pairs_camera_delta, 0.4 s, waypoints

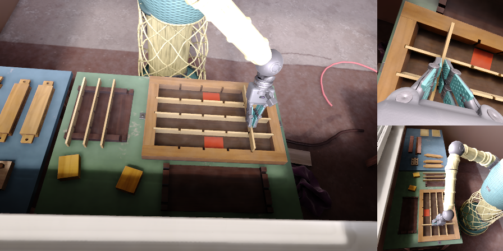R 239 -21 937, -9 80 60, -99 -5 -9, 6. Camera 836, 10 -50 -86

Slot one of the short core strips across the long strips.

position x=-2 y=+5 z=+9 rotation rx=+0.2 ry=+0.1 rz=+0.1 grip=-6
